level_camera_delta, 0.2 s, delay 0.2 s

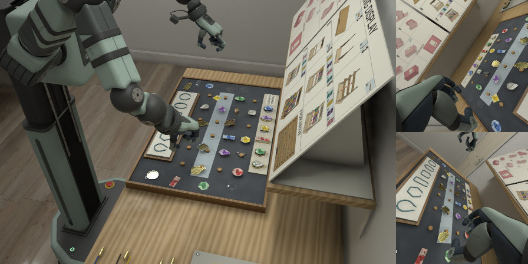R -53 675 734, 0 100 0, 74 0 67, 21, tips 13 17 91, 14 63 92, 5 37 63, -9 34 56. L 28 614 1132, -1 100 0, -91 0 42, 23, tips 13 -15 90, 13 -64 91, 5 -37 63, -8 -34 56. Base. Camera 805, -2 65 76, 100 3 0

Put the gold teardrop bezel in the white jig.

R517546504500432500501t500500500i500500500m500500499r500500500 L500500500500500500501t500500500i500500500m500500500r499500500 B500500500
